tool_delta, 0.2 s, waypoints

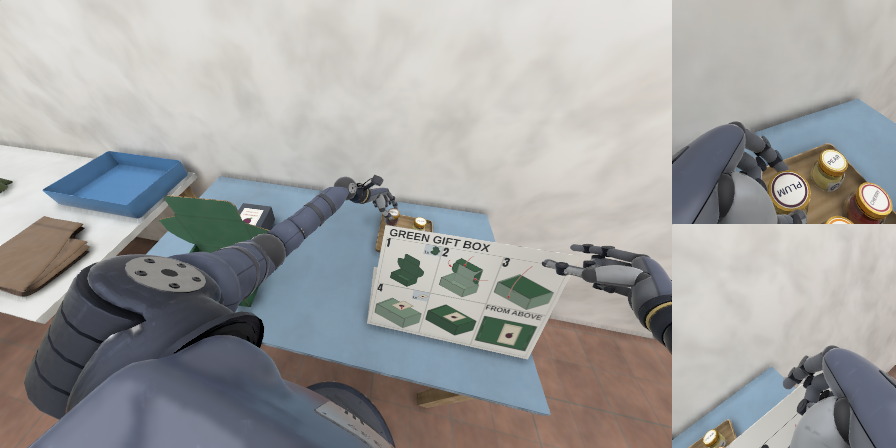R 426 348 231, -35 56 75, 91 0 42, 44, tips 15 6 125, 15 88 126, 6 44 74, -10 40 66, -21 39 59. L 205 572 570, 61 73 -31, -46 0 -89, 23, tips 15 -21 124, 15 -74 125, 6 -44 64, -9 -41 57, -21 -41 51. Base. Head 35 48. Camera 675, 0 74 67, 100 0 0

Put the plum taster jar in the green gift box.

R500500500500500500500i500499500m500500500r500500501l500500501 L514539474504501497485t502484496i502517496m500499499r499499499l500499499 B500500500
